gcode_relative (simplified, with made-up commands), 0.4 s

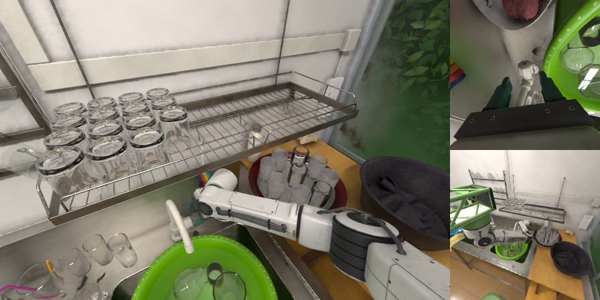R 955 173 390, 25 41 -88, -91 -21 -36, 58. Base. Head -15 38. Camera 526 173 1014, 76 -21 -62, -26 -97 0

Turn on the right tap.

G91 G1 X10.1 Y15.7 Z-37.2
